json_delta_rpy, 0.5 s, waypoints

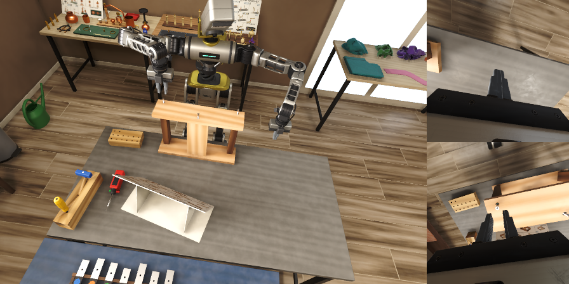R 446 -195 1154, 0 0 -100, 4 100 0, 22. L 449 420 912, 0 0 -100, 0 100 0, 0. Base. Camera 1346 69 1921, -63 1 -78, -8 99 8

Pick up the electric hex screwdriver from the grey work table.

{"right": {"position": {"x": 1.7, "y": 0.0, "z": -0.9}, "rotation": {"roll": 0.0, "pitch": 0.1, "yaw": 0.0}}, "left": {"position": {"x": 1.2, "y": 0.0, "z": -0.8}, "rotation": {"roll": 0.0, "pitch": 0.1, "yaw": 0.0}}, "base": {"forward": 91.4, "left": 2.5, "turn_left": 2.8}}
